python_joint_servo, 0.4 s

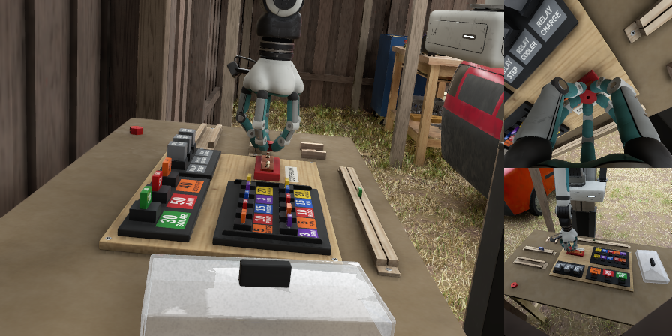R joints -6 36 125 0 19 -168, 464 46 920, 0 0 -100, -99 11 0, 23, tips 0 -19 146, 18 -6 146, 12 17 146, -12 15 146, -17 -6 146. Torso joints 814. Base. Camera 518 1090 1153, -3 -96 -26, -100 0 8
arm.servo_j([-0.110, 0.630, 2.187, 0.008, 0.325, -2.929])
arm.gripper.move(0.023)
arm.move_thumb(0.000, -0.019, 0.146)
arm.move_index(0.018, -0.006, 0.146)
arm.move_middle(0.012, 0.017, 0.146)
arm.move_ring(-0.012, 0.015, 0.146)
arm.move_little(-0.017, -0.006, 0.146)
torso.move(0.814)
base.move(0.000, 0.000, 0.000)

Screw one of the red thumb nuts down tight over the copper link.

arm.servo_j([-0.111, 0.642, 2.187, 0.008, 0.313, -2.928])
arm.gripper.move(0.008)
arm.move_thumb(0.000, -0.005, 0.139)
arm.move_index(0.001, -0.001, 0.136)
arm.move_middle(0.001, 0.002, 0.136)
arm.move_ring(-0.001, 0.001, 0.137)
arm.move_little(0.000, 0.000, 0.136)
